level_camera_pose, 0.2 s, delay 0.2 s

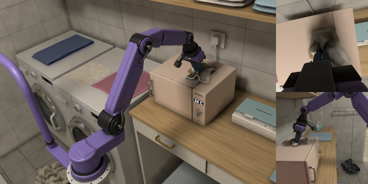R 202 696 1100, 29 91 29, 71 0 -71, 9. Camera 1759, -7 59 81, 99 12 0
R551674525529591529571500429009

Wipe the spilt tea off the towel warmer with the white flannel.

R547675537528591529571500430006
